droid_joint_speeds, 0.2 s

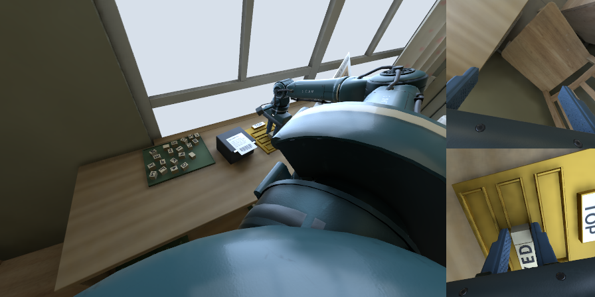R joints 92 98 -114 81 -86 69 -89, 287 -639 813, 1 1 -100, 95 -33 0, 29. L joints 106 29 -93 72 102 -98 44, 549 172 1050, 0 0 -100, 0 100 0, 110. Torso joints 362. Base. Head -50 45. Camera 82 -62 1292, 46 -54 -71, -76 -65 0

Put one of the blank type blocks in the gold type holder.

[0.00, 0.00, 0.00, 0.00, 0.00, 0.00, 0.00, 0.65, 0.00, 0.00, 0.00, 0.00, 0.00, 0.00, 0.00, 0.00, 0.000, 0.000, 0.000, 0.00, 0.00, 0.00]
